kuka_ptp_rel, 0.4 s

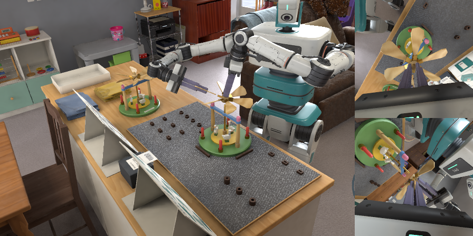R joints 65 61 -62 80 -29 92 -29, 426 -202 277, -28 92 -28, -59 7 80, 3. L joints 97 4 -73 92 -87 93 -149, 398 -104 279, 8 -25 -97, 85 52 -6, 15. Torso joints 389. Base. Camera 1406 550 889, -62 -59 -52, -66 75 -7

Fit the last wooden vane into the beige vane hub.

R: PTP_REL {A1 -0.08, A2 -0.05, A3 -0.06, A4 1.25, A5 -0.48, A6 -1.26, A7 0.22}
R: GRIP(0.1)
L: GRIP(0.3)
